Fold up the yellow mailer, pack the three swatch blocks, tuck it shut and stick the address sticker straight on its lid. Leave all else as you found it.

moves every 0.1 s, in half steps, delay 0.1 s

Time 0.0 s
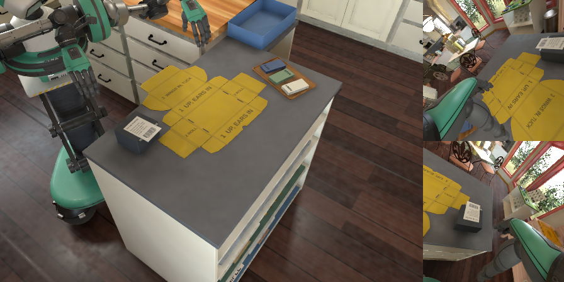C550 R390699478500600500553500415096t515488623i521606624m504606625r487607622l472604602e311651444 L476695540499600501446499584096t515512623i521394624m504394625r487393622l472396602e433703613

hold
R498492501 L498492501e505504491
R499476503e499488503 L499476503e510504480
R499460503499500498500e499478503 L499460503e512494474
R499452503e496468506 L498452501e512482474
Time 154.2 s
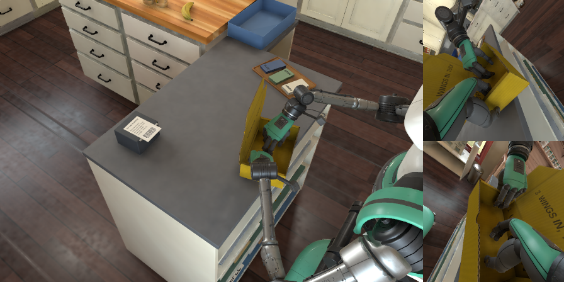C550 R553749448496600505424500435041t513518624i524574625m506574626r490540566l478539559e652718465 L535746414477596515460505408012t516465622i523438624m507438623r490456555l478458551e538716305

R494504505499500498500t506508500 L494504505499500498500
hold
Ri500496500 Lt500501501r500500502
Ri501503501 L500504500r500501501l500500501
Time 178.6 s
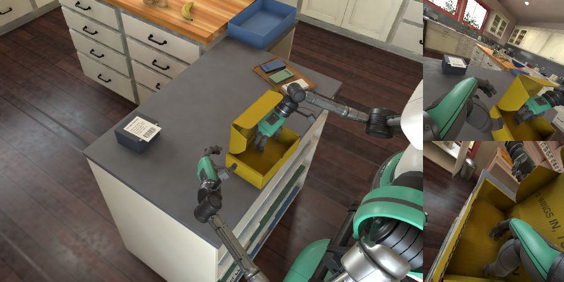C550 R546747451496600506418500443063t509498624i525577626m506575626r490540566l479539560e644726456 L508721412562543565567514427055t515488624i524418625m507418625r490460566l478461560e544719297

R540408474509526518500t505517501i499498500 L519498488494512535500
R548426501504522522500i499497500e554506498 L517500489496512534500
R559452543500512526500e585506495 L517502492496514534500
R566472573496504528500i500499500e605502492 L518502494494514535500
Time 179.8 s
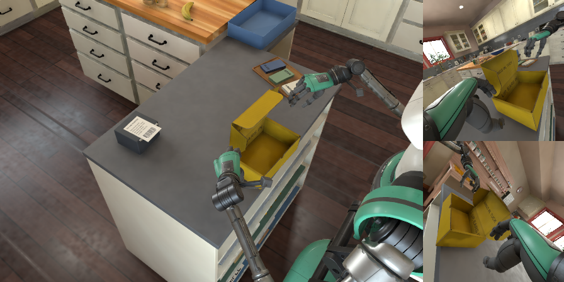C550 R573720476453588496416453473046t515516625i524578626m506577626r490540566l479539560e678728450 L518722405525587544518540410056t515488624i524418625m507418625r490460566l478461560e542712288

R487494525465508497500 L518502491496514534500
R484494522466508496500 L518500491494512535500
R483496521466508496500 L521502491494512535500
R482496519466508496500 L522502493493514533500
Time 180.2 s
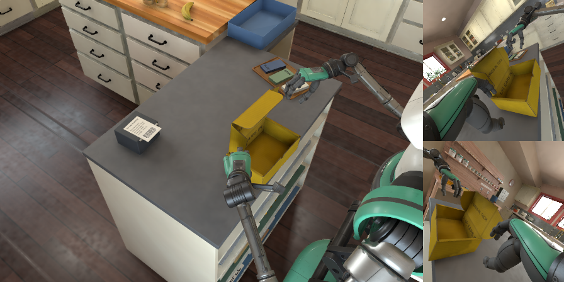C550 R570718481454585475414451491046t515516625i524578626m506577626r490540566l479539560e673727453 L521723402505592539498539408056t515488624i524418625m507418625r490460566l478461560e542709285

R482496519465508494500 L525504496492514532500
R482496519465506494500 L532506508490512530500
R481498517466506496500 L542508525485508527500
R481498517466508496500 L552510548478502514500
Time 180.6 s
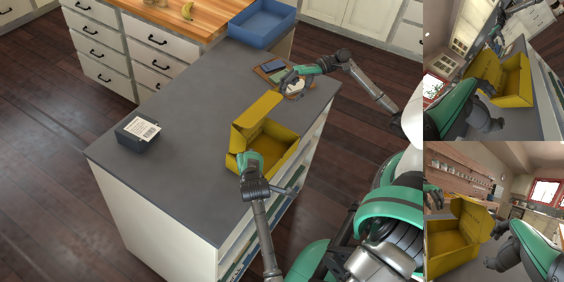C550 R567717485455578456412454509046t515516625i524578626m506577626r490540566l479539560e667726456 L526724402486593534480531407056t515488624i524418625m507418625r490460566l478461560e541706284

R482498519465508494500 L558510572476494501500
R482498519465508494500 L554514587474490492500
R482498519466508496500 L543522595474492492500
R482498516468508494500 L520536591476494496500
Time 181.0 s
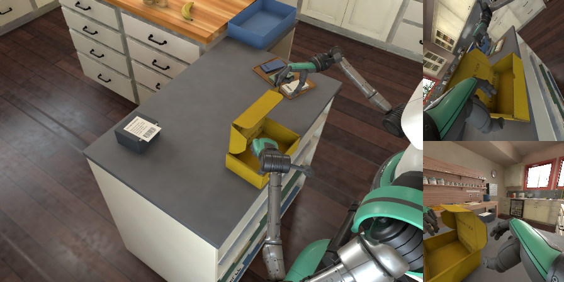C550 R562716488455566439411462525046t515516625i524578626m506577626r490540566l479539560e661725458 L538727415481597516481513403056t515488624i524418625m507418625r490460566l478461560e536714307

R484498515467508493500 L491554577483496498500
R482498516465508494500 L477574556492498499500
R479498516466506496500 L479594529
R475502514466506496500 L489590509
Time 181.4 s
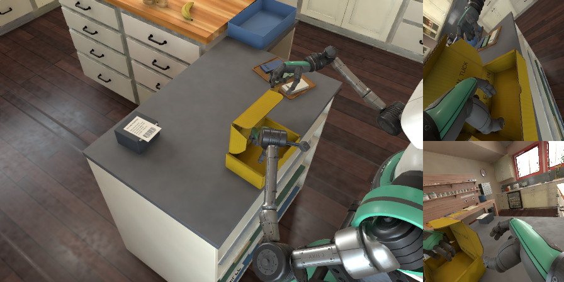C550 R558715491454550427411475539046t515516625i524578626m506577626r490540566l479539560e656724459 L538738432483598502484499401056t515488624i524418625m507417625r490460566l478461560e536717328

R470508513465508494500 L494562499
R462518509474508495500 L498538497
R451532502485504497500 L498534497
R444534483 L496536495i501498501
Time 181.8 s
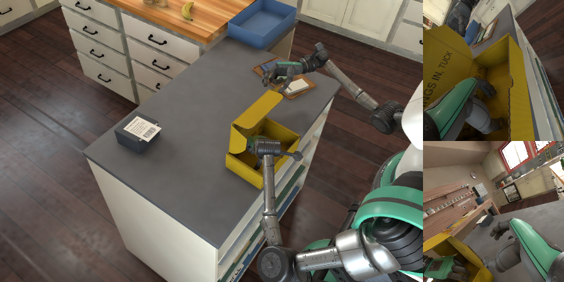C550 R552716494451533419413488547046t515516625i524578626m506577626r490540566l479539560e650723460 L537750434483598504484501401055t515489624i523420624m507417625r490460566l478461560e539720327

R443520456
R457508455500502500500 Li502496502
R480502477 Lt502499501i502495502
hold
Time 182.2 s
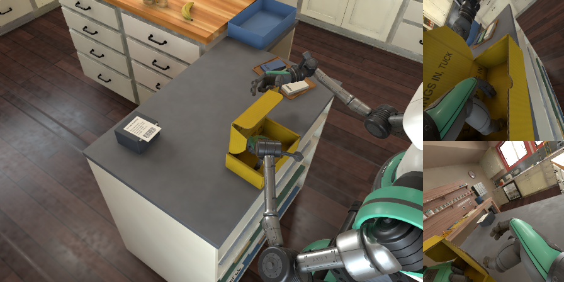C550 R541720486451531418413490548046t515516625i524578626m506577626r490540566l479539560e644725456 L537750434483598505484502401056t514490624i523421625m507417625r490460566l478461560e539720327

Lt502499501i502494501
R496504505 L494538495i503493501
hold
Li503492501
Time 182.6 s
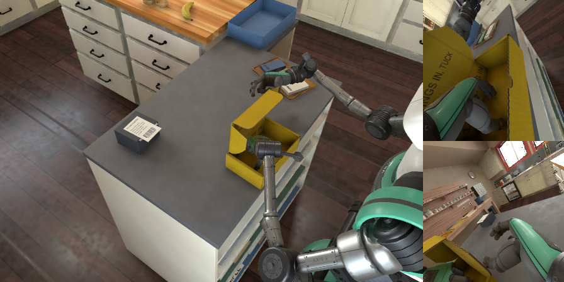C550 R541720485451531419413490549046t515516625i524578626m506577626r490540566l479539560e645726456 L537750434483598505484502401055t515489625i523421626m507417625r490460566l478461560e539720327

R494504505 Lt502499500i503492500
Li503491500
hold
Li502491500
hold
R500502503 Li502490501
R522504496499502498500 L498544497494500499500i502490501
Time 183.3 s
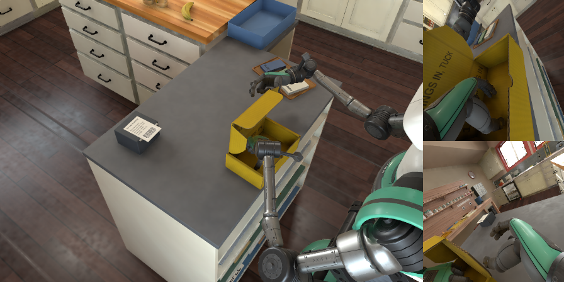C550 R541720485451531419413490549046t515516625i524578626m506577626r490540566l479539560e644726456 L537750434483598505484502401055t515488624i524419625m507417625r490460566l478461560e539720327

R543508487497506500500 L496548495t502500501
R543508474497512500500 L496550495i502489500
R530506464497514500500t500501500i500499500m500499500 Li503488500
R511502456498514501500t501498500i500498500
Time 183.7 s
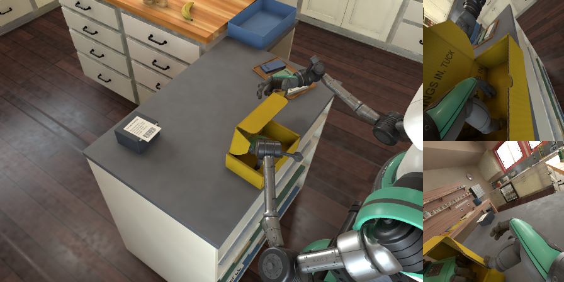C550 R548721482447530421416490553043t514520624i524578626m506577626r490540566l479539560e653730452 L537750434483598505484502401055t514489624i523420625m507417625r490460566l478461560e539720327

R498496451498512501500t502500500i500496500m500497500 Li503487501
R487492454498510501500t502501500i500497499m500498499 Li503486501
R479492460497506500500t503509499i499494499m500494499r500500498l500500498 Lt503498500i504485500
R471494469t504520495i499489498m499489497r500500497l500500497
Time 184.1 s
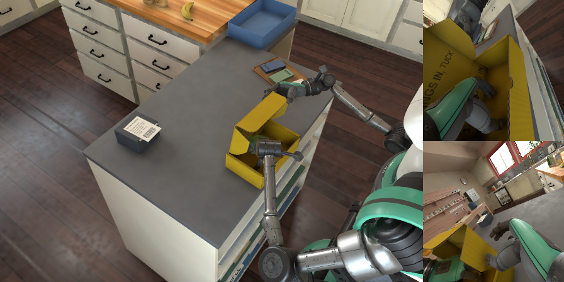C550 R550720472439530427422490561035t513524624i524574626m506575625r490540566l479539560e661735443 L537750434483598505484502401055t514489625i523421625m507417625r490460566l478461560e539720327

R467496477t504522494i499488498m499488497r500500497l501500497 Li504484500
R472498486t504527489i499485496m499486495r500500497l501500497
R477502490i499488496m500489496r500500497 Li504484500
R478502491t503519491i499486496m500488496r500500497l500500498 Lt503498501i504483500
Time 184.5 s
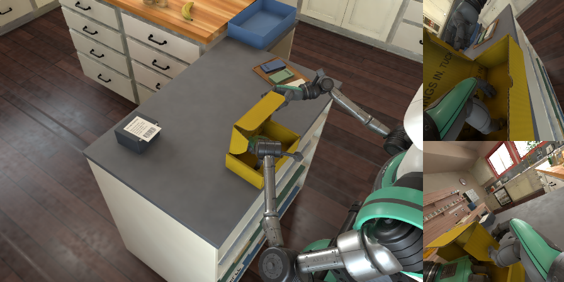C550 R546719467438529427422490562008t515541620i523564624m505564622r490540563l479539556e660736442 L537750434483598505484502401055t515489624i523420625m507417625r490460566l478461560e539720327

R480502493t503517492m500490498r500500497l500500498
R482502496t503516493m500491499l500501498 Li504482500
R495504504500500500500t503519491i499490497m500491498r500501497l500501498 L495504504500500500500m500501500
Rt503521490i499489497m500490497l500501498
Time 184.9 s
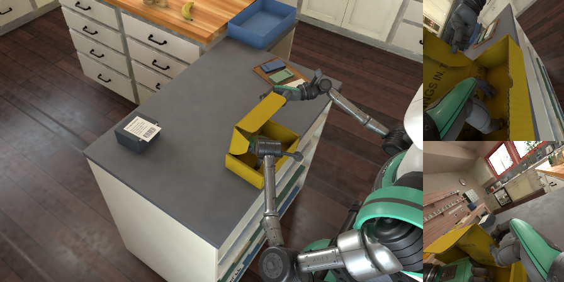C550 R544718467438529427423490563000t515544619i523558622m506559621r490540559l479540553e659736442 L537750434482598505484502401056t515490625i523419625m507417625r490460566l478461560e539720327

Rm500489496 Lt502498500i502493499
Rt502521490i498487496m499488496r499501499l500501499 Lt499499500i498511500
Rt502522489i498486495 Li497514501
Rt502523488m499487495r500502499l500501499 Li497511500
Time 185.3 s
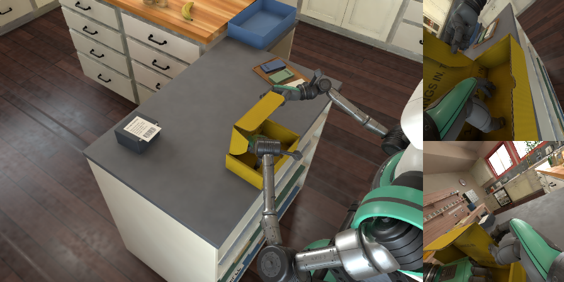C550 R544719467437529428423490563000t516544620i523558624m506558623r490541557l478541552e659736442 L537750435482598504485502401061t517488625i527407625m507418625r490460566l478461560e539720327

R496504498t501523489m500488495 L498508497t499495499i498500500m500502499
R490502497499498498500t501521490i497489496m500490496 L498518497t500483498i499504500m500507499r500500498l500499498
R485500497t500519491i497490496m500491496 L499526498t502472495i499509500m499512498r500500497l501500497
R482500496t500517492i498491497m500492496r499501500 Lt502478497m500508499r500500497l501499497
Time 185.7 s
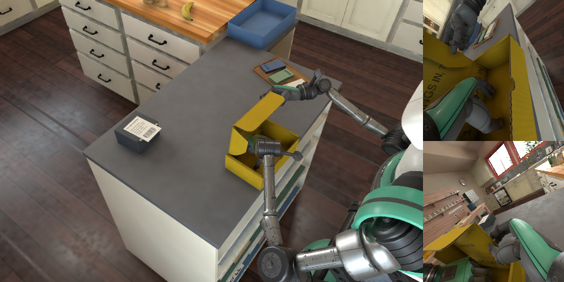C550 R543718467438529427423490563000t516544621i524558624m506558623r490543556l478542551e659736442 L537750434482598505485502401053t514487624i523416625m507421625r490460565l478461559e539720327

R482500496497498500500t500515493i499492497m500493497 Lt502494499m500500499r500500497l501499497
R488500497t500514494 Lt499519503i502499501m500491502r500500502l500500502
R493500498500498500500t500513495i499492498m499494498 Lt499522503i503494501m500489502r500500502l500500502
Ri499493498 Lt499521502i503492500m500493501
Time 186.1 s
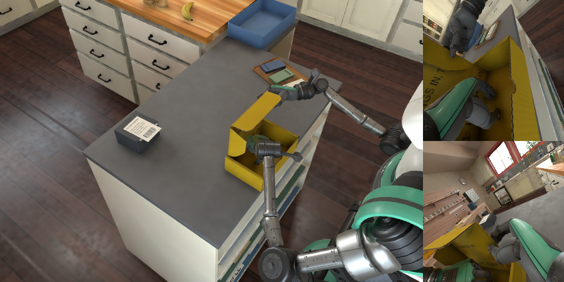C550 R541718466439529426422492562000t516543622i523558624m507557623r490543556l478542551e657735443 L537750435482598507485505401031t516470622i521424625m506425624r490460563l479460556e540721326

R497500500t500508497i500496499m500496499 Lt500521501i503491500r500500502l500500502
Rt500502499i500499499m501499499 Lt501520501i503492500
R500502500t500500499i500501499m501501499 L495524494496500498500t502519501
R503500500t500499499i500501499m500502499 Lt503516501
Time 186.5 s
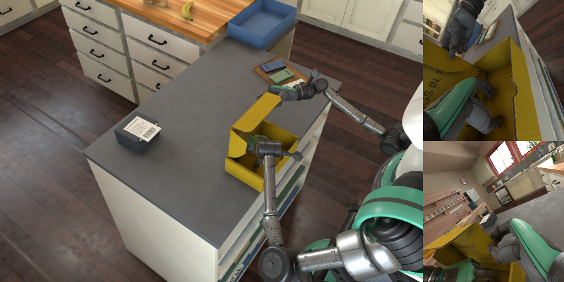C550 R541718466439529426421491561001t516542622i523559625m507558624r490543556l478542551e657735443 L537750435482598506485503401052t513485623i524418625m506418625r490460566l479460559e540720327

R504500499t500499500i500502500m500502500 Li501497501
R503502500t500499500i500502500m500501500 Li500498501
R503502500t500495500i500504500m500504500r500499501l500500501 Lt504504500
R505502504t500487501i500509500m499509500r500498503l500498504 Lt504499500
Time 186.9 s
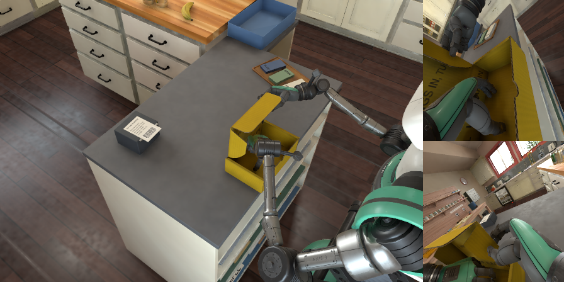C550 R542718465439529426422491561009t516539622i523563625m507562624r490543556l478542551e658736442 L537750435483598506484503401067t513499624i525416625m506418625r490460566l479460560e539720327

R508502507t500484502i500510501m499509501r501497504l500499503 Lt504496500i500499500
R509504508t500485502i500505501m499505501r500498506l501498505 Lt504494500
R510504510t499486501i500503501m500503501r500500504l501500503 Lt504492500i500501500
R516506518t500496500i501500500r500500504l500500503 Lt505490501i500502501
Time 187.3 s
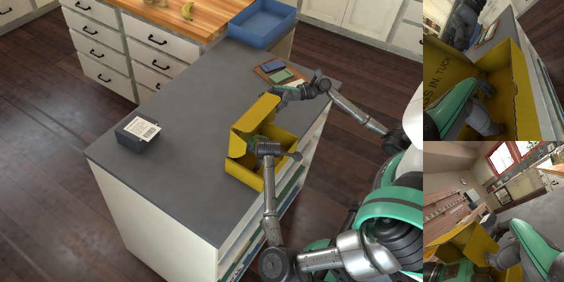C550 R544718466439529426422491561033t515523624i523573625m506571625r490540561l478540555e659736442 L537750435483598506484503401068t514499624i524414625m506418625r490460566l479460560e539720327

R520508525t500498500i500503500m500504500l500500502 Lt505488501i500503501
R518510529500498500500t500501500i500502500r500500502 Lt505487501i500504501
R512510529r500500502l501500501 Lt505486500i500505500
Rl501500501 Lt505485500
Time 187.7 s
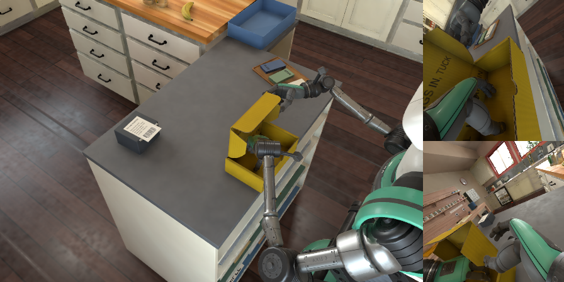C550 R549719470439529426421491561042t515518624i524575626m506575625r490540565l478540558e661735443 L537750435483598506484503401065t514496624i524414626m506418625r490460566l479460560e539720327

R499502506 Lt505485500i500506500
Rl500499501 Lt504485499
Li499507500
Lt503487499
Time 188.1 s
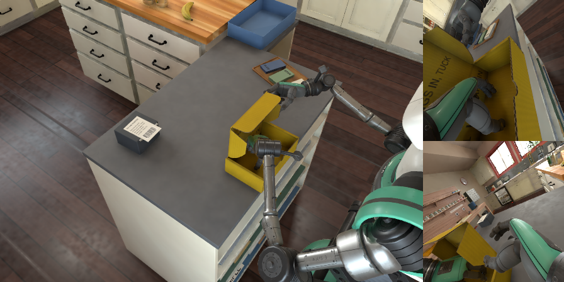C550 R550720472440529426421491561042t515518624i524575626m506575625r490540566l479539559e661735444 L537750435482598505484502401059t516490624i524415625m506418625r490460566l479460560e539720327

Lt503489500i499508500
hold
Li500508500
Lt502496501i501506500
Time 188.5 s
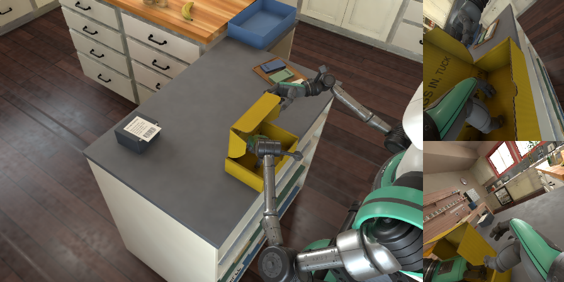C550 R550720472440529426421491561042t515518624i524575626m506575625r490540566l479539560e661735444 L537750435483598505484503401050t516483624i523418625m506418625r490460566l479460560e539720327

Lt502499501
Lt502501501
Lt502503501i501502500
Lt502504501i501500500
Lt502506501i501499500
Lt502507501i501498500
Lt502509501
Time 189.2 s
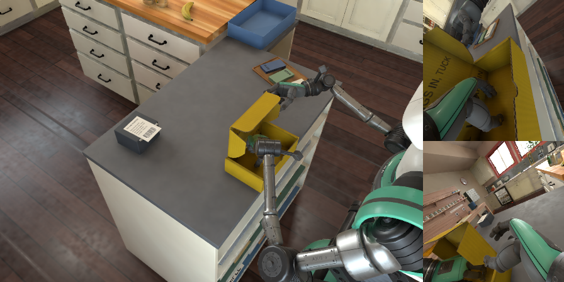C550 R550720472440529426421491561042t515518624i524575626m506575625r490540566l479539560e661735444 L537750435482598505485502401046t516481624i523422625m506418625r490460566l479460560e539720327

Lt502510500i501497500
Lt502511500i501496500
Lt502513501i501495501
R501502502t500498500i500502500m500502500 Lt502513501i501494501
R532504508501502494500t500493500i500508500m500508500 L497514492t502514501i501493501
R562506515501506489500t500487500i500513500m500513500 L495500494t502516500i501492500
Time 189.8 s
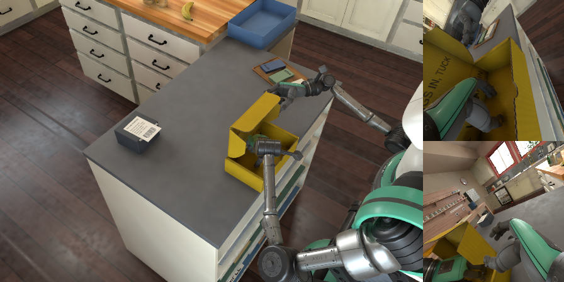C550 R551720472440529426421491561044t515517624i524576626m506577625r490540566l479539560e662735444 L537750435482598505485502401049t515484624i524421625m506418625r490460566l479460560e539720328

R564508498505512481500t500484500i500516500m500516500 L496486495t502513500i501493500
R550512474509516475500t500482500i500517500m500517500 L499470496t499502500
R541512458508518474500 L509440485500498500500t498493500i500502500
R537514454508520474500i500506499 L519416473499494498500t498498500i499497500m500493500
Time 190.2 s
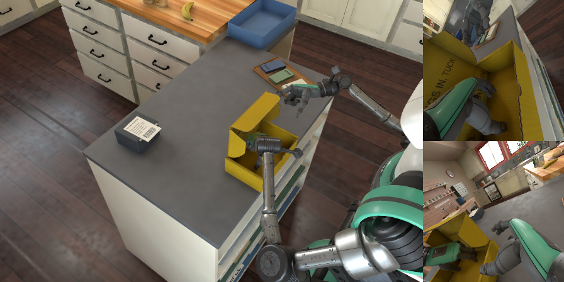C550 R563723471438542434427500569085t515497625i524597626m506597625r490540566l479539560e676733442 L537745434483598504485502401066t516497625i525414625m506418625r490460566l479460560e538719327

R536516455508520471500m500502500e545494473 L529416455502490493500
R534518456508518471500 L535430440509486488500t500501500i499498500m500496500
R523530454508516474500 L531448428515484483500t500505500i500495500m500494500
R510548454506514478500 L523466422519484478500t500506500i500494500m500494500
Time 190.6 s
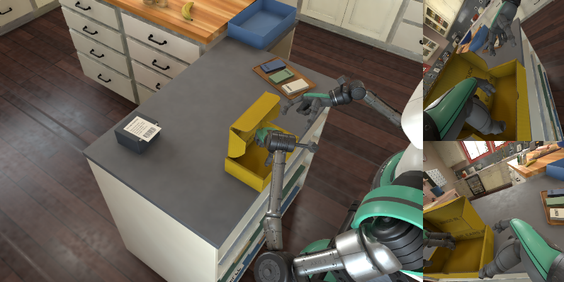C550 R571727461439558446439509579092t515493624i524600625m506600625r490540566l479539560e686732436 L543728424488599508493507400068t515495625i523412625m506412625r490460566l479460560e536717322

R488566459505508486500 L501482426518484474500
R470578468 L477490434515484471500
R474556482 L463496442512484470500
L461498447512482470500
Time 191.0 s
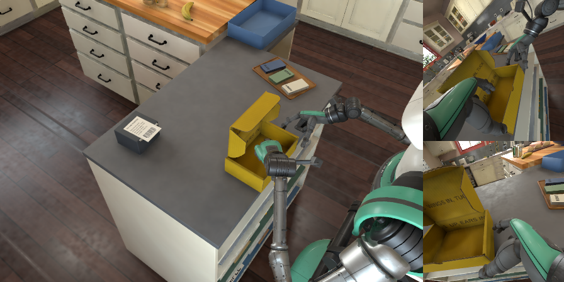C550 R568742453442565451444512582092t515493624i524600625m506600625r490540566l479539560e687734429 L543724409506598520509520402080t515501625i524406625m506406625r490460566l479460560e540717301

R500502500 L466500456511480471500
L473502465509478473500t500502500i500497500m500497500
L479504476508476474500t500506500i500494500m500494500
L482506483506474475500
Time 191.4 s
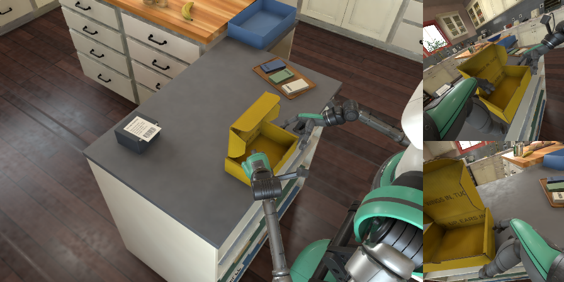C550 R567743453442565451444512582092t515493624i524600625m506600625r490540566l479539560e687734428 L536724400523593530529524407083t515502624i524404625m506404625r490460566l479460560e546715287

L483508488506472478500
L487508490506472478500
L491506492504472476500
L491506495503472478500
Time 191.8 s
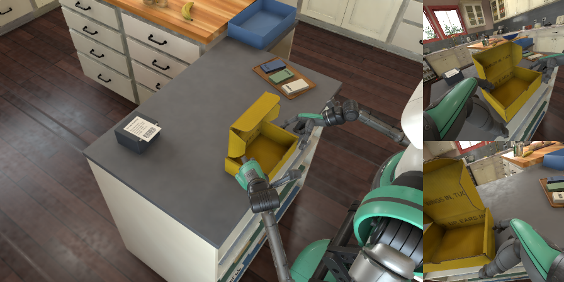C550 R567743453442565451444512582092t515493624i524600625m506600625r490540566l479539560e687734428 L533725398531586540551520417092t515507624i524400625m506400625r490460566l479460560e552716281

L491506495504472479500
L492508496504472479500
L494508495504472479500
L494508495503472478500
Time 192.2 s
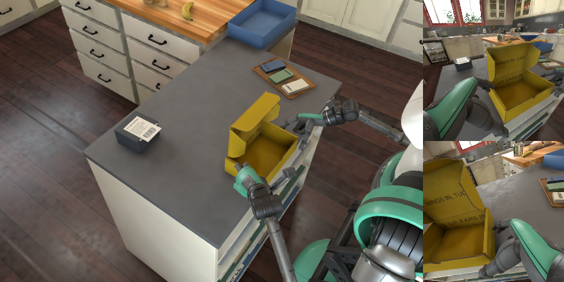C550 R567743453442565451444512582092t515493624i524600625m506600625r490540566l479539560e687734428 L532726397536579550571512430092t515507624i524400625m506400625r490460566l479460560e557719280

L493508498504472476500
L494510499506472478500
L494512499504472479500
L496514501503472478500
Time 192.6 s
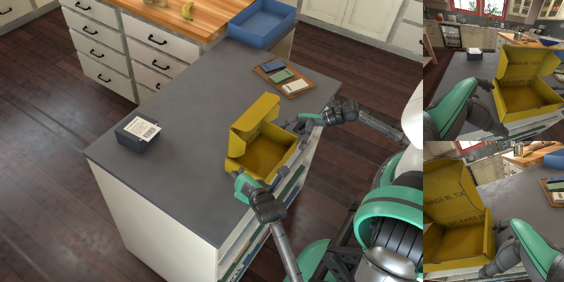C550 R567743453442565451444512582092t515493624i524600625m506600625r490540566l479539560e687734428 L530728397537571560585501447092t515507624i524400625m506400625r490460566l479460560e564724281

L499524506503472478500
L501536512503474480500
L508558527501484489500
R498500501 L513576540
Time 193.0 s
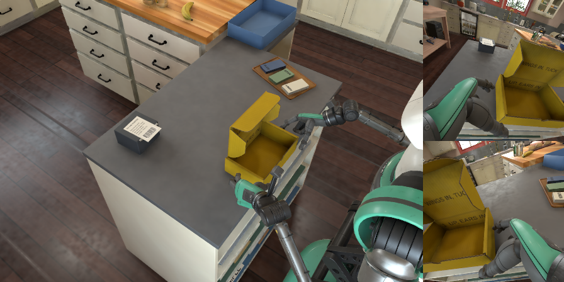C550 R567743453442565451444512582092t515493624i524600625m506600625r490540566l479539560e687734428 L530734400534564569593488465092t515507624i524400625m506400625r490460566l479460560e571729285

R490500507 L502556536
R482500516 L487520525500500500500
R479500531 L479502531
R480500546 L480500546500498500500
